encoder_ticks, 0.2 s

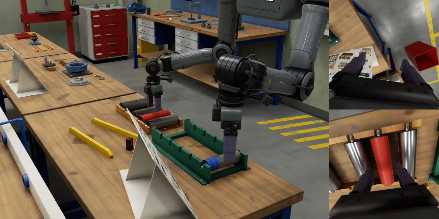R joints -6 1 51 83 -24 -79 -31, 260 -525 90, 0 0 -100, -7 100 0, 62. L joints 15 4 19 98 -2 -114 -52, 481 392 324, 0 0 -100, 57 82 0, 94. Torso joints 772. Base. Camera 1043 1130 789, -42 -83 -36, -89 46 -1
1983,2054,2629,2990,1774,1154,1695,62,2220,2097,2260,3162,2028,755,1451,94,772,0,0,2048

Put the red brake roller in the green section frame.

1985,2067,2612,2941,1815,1192,1669,62,2220,2096,2259,3162,2028,755,1451,94,772,0,0,2048
